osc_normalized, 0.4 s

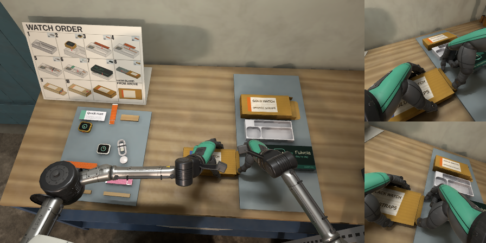R 506 -321 38, -13 35 -93, 97 -16 -19, 36, tips 13 11 125, 15 81 125, 6 44 74, -10 40 66, -21 39 59. L 506 -246 28, -3 -48 -88, -100 8 -1, 84, tips 15 7 124, 21 -93 126, 4 -92 126, -12 -91 122, -28 -98 106. Base. Camera 186 -154 907, 47 4 -88, 6 -100 -2

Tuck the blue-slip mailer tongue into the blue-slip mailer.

[-0.001, -0.020, 0.016, -0.009, -0.003, -0.045, 0.58, 0.005, 0.008, -0.004, 0.000, 0.000, 0.000, 0.000, 0.000, 0.000, 0.000, 0.000, 0.000, 0.000, 0.000, 0.000, 0.000, 0.000, 0.000, 0.000, 0.000, 0.000, -0.45, 0.000, 0.000, 0.000, 0.000, 0.000, 0.000, 0.000, 0.000, 0.000, 0.000, 0.000, 0.000, 0.000, 0.000, 0.000, 0.000, 0.000, 0.000]
